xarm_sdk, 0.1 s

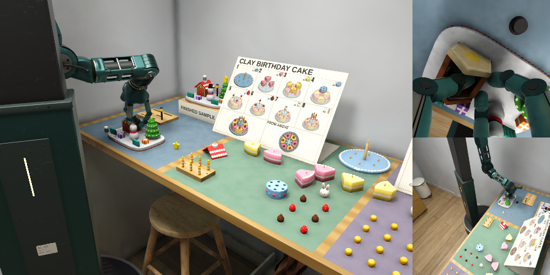R 235 -283 46, 7 5 -100, -86 -50 -8, 19, tips 0 -19 152, 15 9 152, -15 9 152. Base. Camera -928 -189 498, 87 -27 -41, -30 -95 0
arm.set_servo_cartesian([234.6, -283.5, 45.9, -175.2, 0.6, -59.8])
arm.set_gripper_position(109)
arm.move_thumb(0.0, -18.8, 152.2)
arm.move_index(15.1, 8.7, 152.1)
arm.move_middle(-14.9, 8.6, 151.9)
base.move(0.0, 0.0, 0.0)

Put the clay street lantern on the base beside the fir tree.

arm.set_servo_cartesian([234.7, -283.6, 50.4, -175.2, 0.6, -59.8])
arm.set_gripper_position(122)
arm.move_thumb(0.0, -19.3, 152.1)
arm.move_index(15.8, 9.0, 152.3)
arm.move_middle(-16.9, 9.6, 152.4)
base.move(0.2, 0.0, 0.0)
